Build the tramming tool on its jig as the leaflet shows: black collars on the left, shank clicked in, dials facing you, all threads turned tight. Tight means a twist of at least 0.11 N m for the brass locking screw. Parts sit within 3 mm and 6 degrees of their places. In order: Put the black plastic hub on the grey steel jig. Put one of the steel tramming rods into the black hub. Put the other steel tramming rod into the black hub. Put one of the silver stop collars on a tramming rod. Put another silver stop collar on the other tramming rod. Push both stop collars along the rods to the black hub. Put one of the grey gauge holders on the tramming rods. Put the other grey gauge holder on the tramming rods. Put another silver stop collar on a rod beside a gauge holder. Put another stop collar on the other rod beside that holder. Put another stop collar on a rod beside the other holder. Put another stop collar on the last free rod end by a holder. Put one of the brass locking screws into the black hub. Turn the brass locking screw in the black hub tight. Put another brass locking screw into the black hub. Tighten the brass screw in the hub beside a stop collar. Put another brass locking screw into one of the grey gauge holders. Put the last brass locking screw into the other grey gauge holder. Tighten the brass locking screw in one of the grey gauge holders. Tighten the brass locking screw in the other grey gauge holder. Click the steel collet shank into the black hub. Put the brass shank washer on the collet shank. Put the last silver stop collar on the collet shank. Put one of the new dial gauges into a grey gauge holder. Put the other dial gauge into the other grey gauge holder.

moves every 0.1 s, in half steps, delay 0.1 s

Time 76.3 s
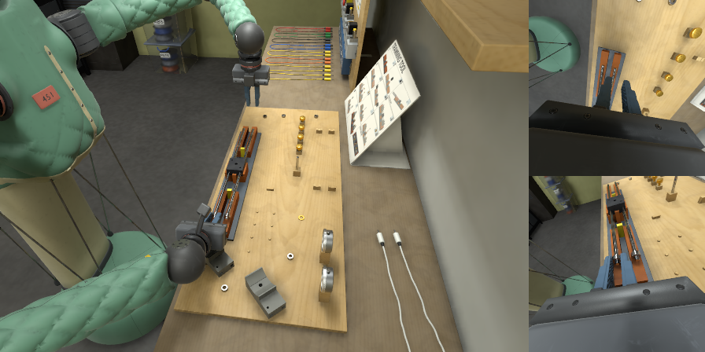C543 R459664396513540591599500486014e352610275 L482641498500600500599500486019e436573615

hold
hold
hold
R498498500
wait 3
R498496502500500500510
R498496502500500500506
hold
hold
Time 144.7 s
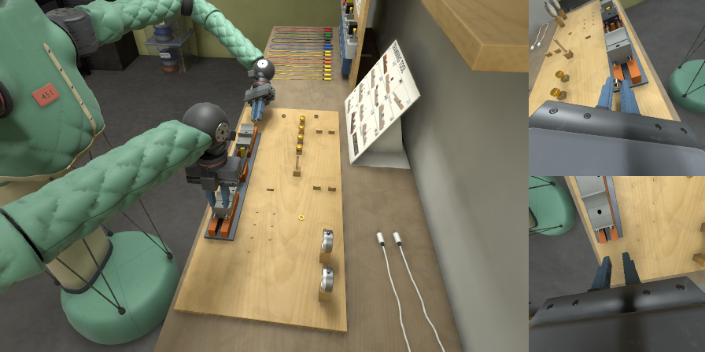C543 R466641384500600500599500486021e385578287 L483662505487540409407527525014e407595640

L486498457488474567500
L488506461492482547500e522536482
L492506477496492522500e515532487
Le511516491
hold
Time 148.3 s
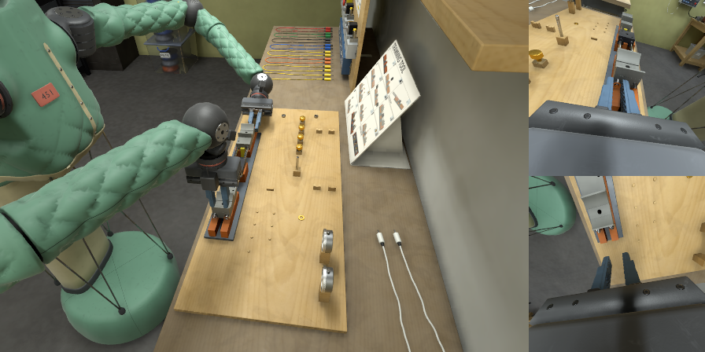C543 R466641384500600500599499486021e385578287 L481664494486531406401500515014e410605636

L498498496
hold
hold
L498496498500498500510
L498496498500498500507
L498496498500500500500
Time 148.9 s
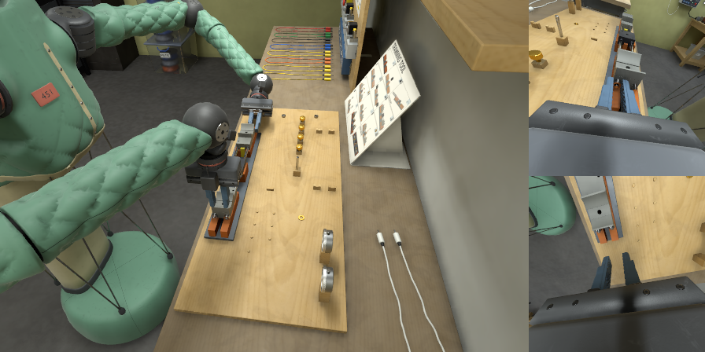C543 R466641384500600500599500486021e385578287 L481664494487531406401499514022e410605636

hold
hold
hold
hold
hold
L499480516e494508503
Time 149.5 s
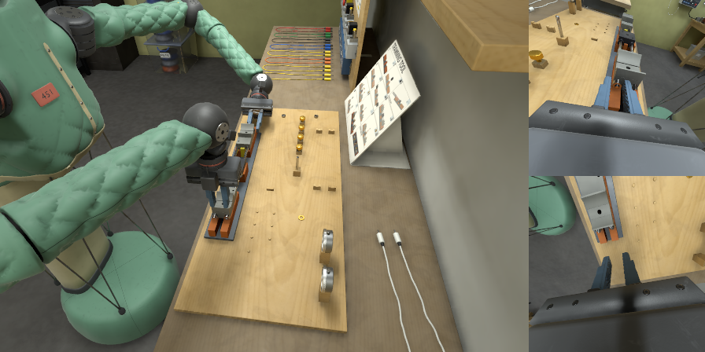C543 R466641384500600500599500486021e385578287 L481664494486531406401499514021e410605636

L505464536504500500500e479510512
L521472552524500496500
L537492557543500492500
L545504554559500491500
L543512548568500492503
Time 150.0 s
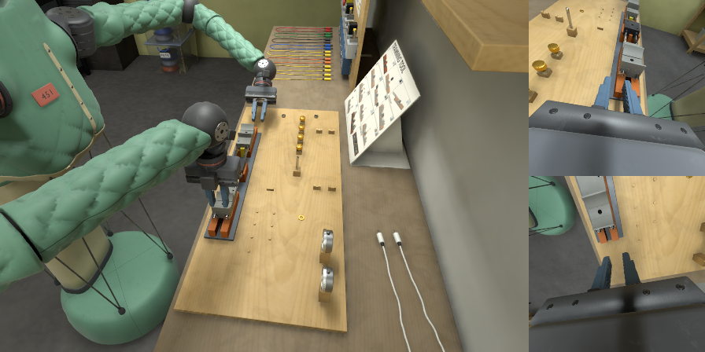C543 R466641384500600500599499486021e385578287 L488661507488554417401500514021e408599639

L536512541569500490500
Re508504503 L530512541571500490504e557444465
L526510540571500490500e564444458
Re509500505 L528506542571500490500e570446448
L528506542571500490500
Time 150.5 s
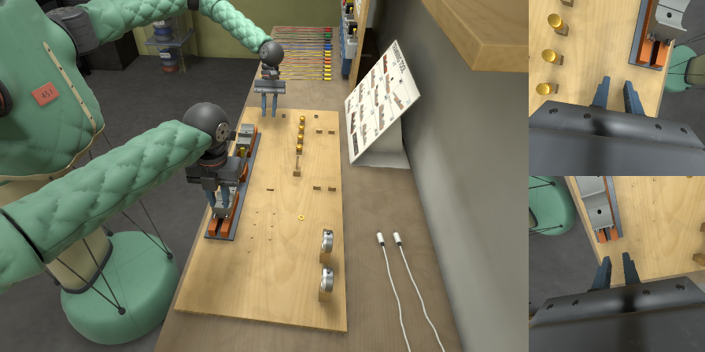C543 R466641384500600500599500486021e385578287 L497665518495593463401500514025e419585632

L530502545571500490500
L535500549571500490500
L541502555569500490500e574460427
L541510551558500493500
L534518545546500494500
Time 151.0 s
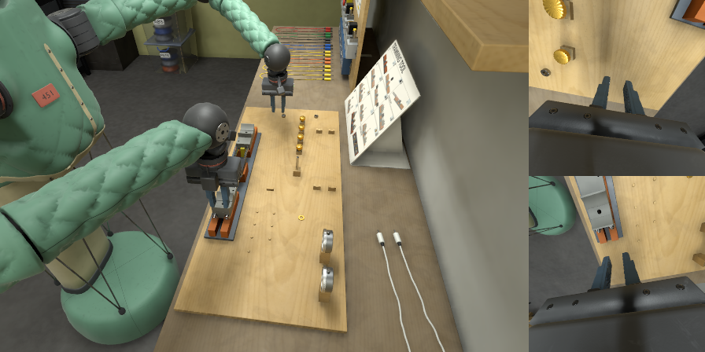C543 R466641384500600500599499486021e385577287 L507666531503598519401500513025e433575618

L519518528526500498500
hold
L498498500502502500500
hold
hold
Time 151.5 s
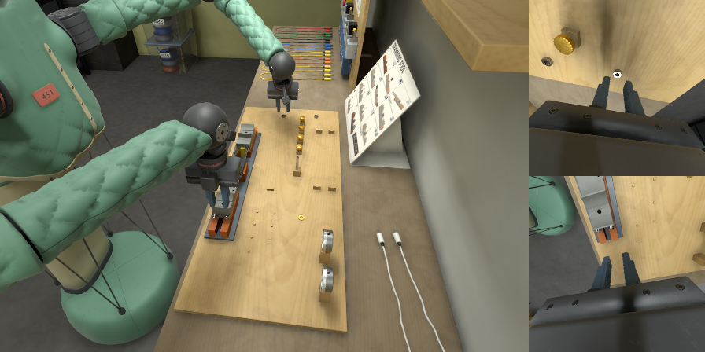C543 R466641384501600500599499486021e385577287 L510668534504595531401500513025e437574615

hold
hold
hold
L496498502
hold
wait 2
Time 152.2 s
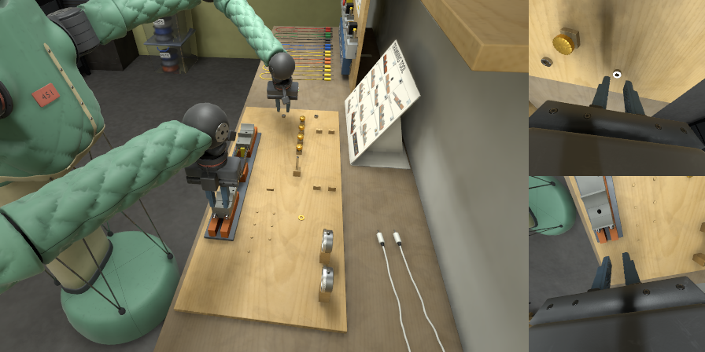C543 R466641384500600500599499486021e385577287 L510669534504595531401500513025e436574615

L498510500
L500524500
L500530500
L500526500
L498516500
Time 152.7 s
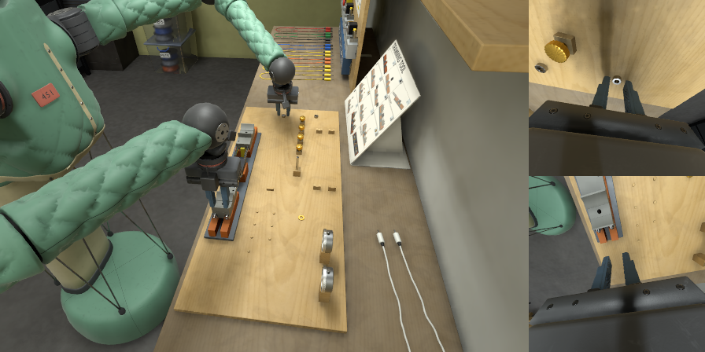C543 R466641384500600500599500486021e385577287 L510675534504595531401500513025e437577614

Le513500485
hold
hold
L498498500500500500482
hold
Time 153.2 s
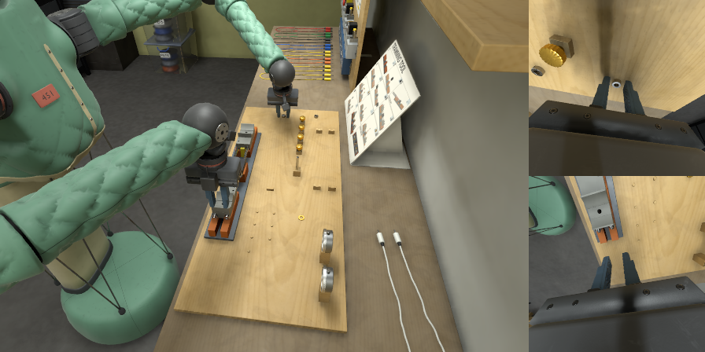C543 R466641384500600500599499486021e385577287 L510675534504595531401500514025e438576613

hold
hold
hold
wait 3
L498474500
L494452497496500500500
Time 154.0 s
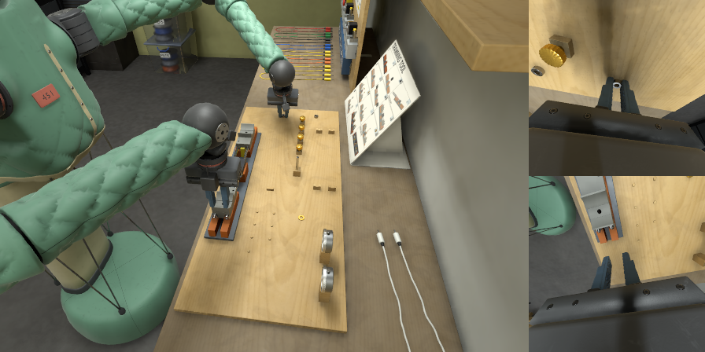C543 R466641384500600500599500486021e385577287 L510674534504595531401500514014e438576614

L476450480482500502500
L453468464466500505500
L444484453453500508500e462522542
L443492451441500509500e452530548
L452496452437500510500
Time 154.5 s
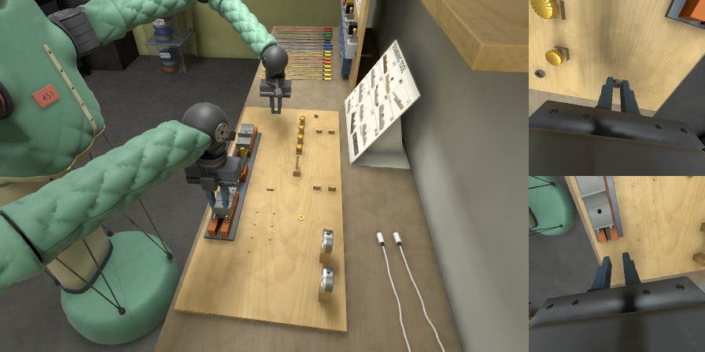C543 R466641384500600500599499486021e385578287 L500667525500600500401500514014e427578624

L456496456434500508500
L460494459434500508500
L460492459433500510500
L462490461435500510500e460544528
L460490461433500510500e460544526
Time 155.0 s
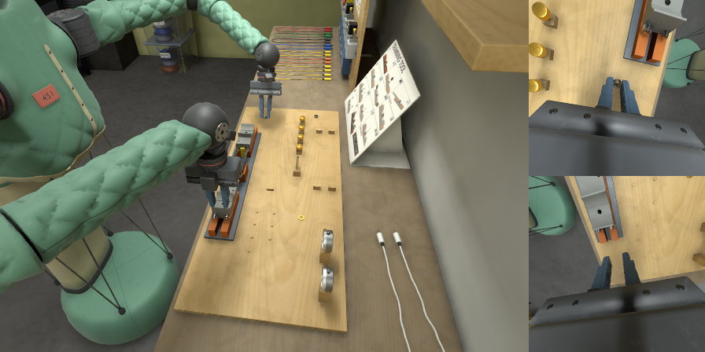C543 R466641384500600500599499486021e385578287 L490666515492584447401499514014e412589636

L460486461434500508500
L456484460434500508500
L450484456436498508500
L446484455441498509500
L450496454452500506500
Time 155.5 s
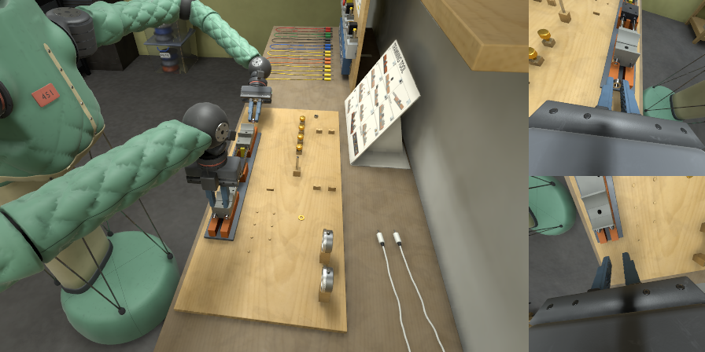C543 R466641384500600500599499486021e385577287 L478663505488544411401500514014e402601642

L462504461470500503500
L478506476486500501500
hold
hold
L498496498500500500500
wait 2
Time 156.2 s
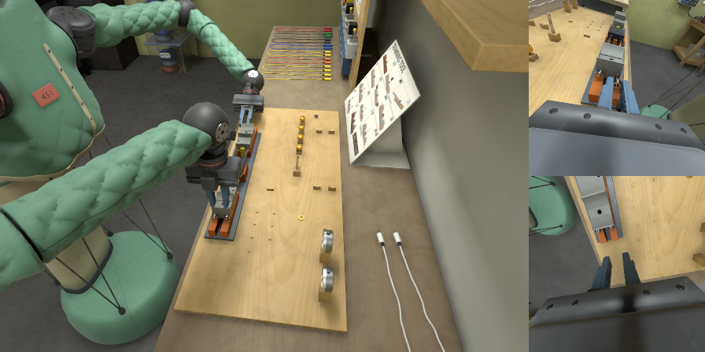C543 R466641384500600500599499486021e385577287 L473664500487531406401500514014e401606642

L498498498
hold
hold
L498496496
hold
hold
hold
hold
L498498498
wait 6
L498498496
L499500494e509518491
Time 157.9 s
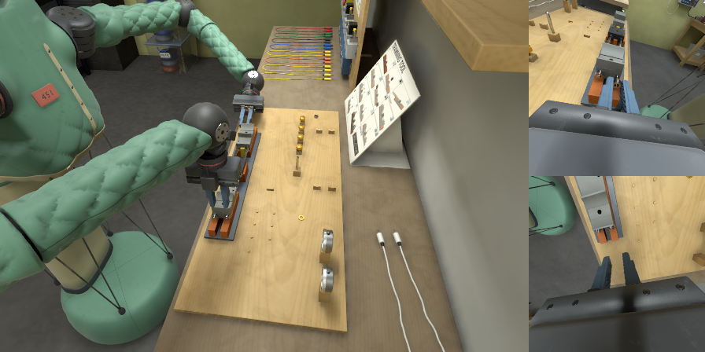C543 R466641384500600500599499486021e385577287 L473664499487531406401500514014e401606641

L499502490e511524489
L497500488e511522489
L495498488e511516491
L495496488
L495498488
